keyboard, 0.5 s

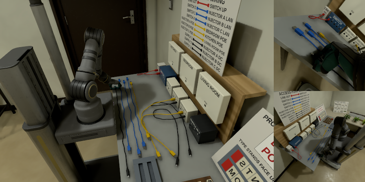R -204 706 1034, -3 99 15, 98 0 18, 8, tips 14 25 91, 15 54 92, 5 36 62. Base. Camera 1455, -4 58 82, 100 7 0

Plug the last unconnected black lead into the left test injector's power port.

> x8 thumb 0 5 0 index 1 -7 0
